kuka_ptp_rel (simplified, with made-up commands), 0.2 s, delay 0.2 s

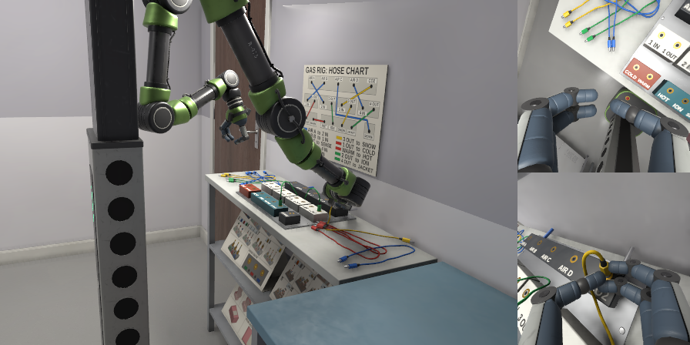R joints -1 23 32 82 -76 2, 620 -24 900, 60 59 -55, 55 -79 -26, 0, tips 0 -6 128, 12 14 133, -12 -2 127. L joints 25 -15 130 25 -104 99, 356 339 1062, 0 30 -95, 46 -85 -27, 16, tips 0 17 129, 12 -16 131, -12 -16 131. Torso joints 814. Base. Camera -215 -1118 1334, 41 88 -24, 91 -42 3

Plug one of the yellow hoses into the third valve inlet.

R: PTP_REL {A1 0.28, A2 -0.17, A3 0.24, A4 -0.17, A5 -0.24, A6 0.06}
L: PTP_REL {A1 -0.05, A2 0.01, A3 0.00, A4 -0.02, A5 0.00, A6 0.05}
L: GRIP(16.0)
